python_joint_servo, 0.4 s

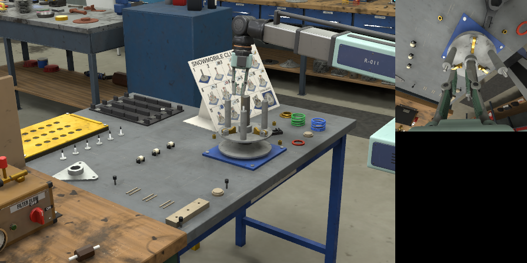R joints 5 95 109 111 10 -96 -129, 723 -18 222, -1 18 -98, -82 -56 -9, 17. Torso joints 701. Base. Camera -333 1516 795, 59 -72 -36, -78 -62 -2
arm.servo_j([0.086, 1.651, 0.109, 0.111, 0.179, -1.679, -2.244])
arm.gripper.move(0.017)
torso.move(0.701)
base.move(0.000, 0.000, 0.000)

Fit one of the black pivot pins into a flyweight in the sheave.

arm.servo_j([-0.097, 1.624, 0.090, 0.092, 0.159, -1.285, -2.385])
